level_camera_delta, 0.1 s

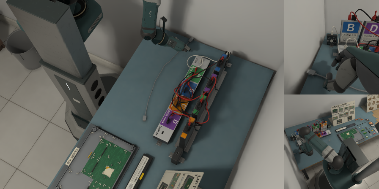R 116 1399 975, 44 78 44, 72 0 -70, 13, tips 17 27 106, 17 66 108, 7 43 74. Base. Camera 1431, -7 89 45, 100 7 0

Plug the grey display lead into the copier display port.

R500500500500500500501t500500500i499500500m499500500 B522500496
